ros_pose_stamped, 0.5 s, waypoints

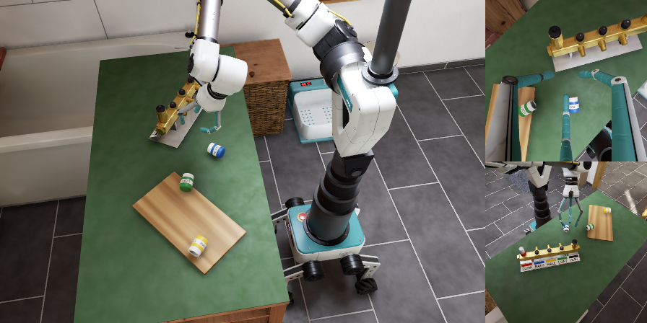R 486 -139 1002, 38 -32 -87, -91 -28 -30, 59, tips 0 -36 200, 31 18 200, -31 18 200. Base. Camera 446 681 1891, -8 -58 -81, -99 15 -1
pose: {position: {x: 0.4856, y: -0.1390, z: 1.0018}, orientation: {x: 0.757, y: -0.601, z: 0.257, w: 0.008}}
gripper: {position: 0.0591}
thumb: {thumb_x: 0.0000, thumb_y: -0.0359, thumb_z: 0.1997}
index: {index_x: 0.0310, index_y: 0.0181, index_z: 0.1996}
middle: {middle_x: -0.0313, middle_y: 0.0180, middle_z: 0.1995}
base: {forward: 0.0000, left: 0.0000, turn_left: 0.000}

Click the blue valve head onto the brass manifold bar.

pose: {position: {x: 0.4417, y: -0.1092, z: 0.9663}, orientation: {x: 0.901, y: -0.254, z: 0.321, w: 0.144}}
gripper: {position: 0.0593}
thumb: {thumb_x: 0.0000, thumb_y: -0.0358, thumb_z: 0.1998}
index: {index_x: 0.0317, index_y: 0.0175, index_z: 0.1996}
middle: {middle_x: -0.0309, middle_y: 0.0185, middle_z: 0.1995}
base: {forward: 0.0002, left: 0.0000, turn_left: 0.000}
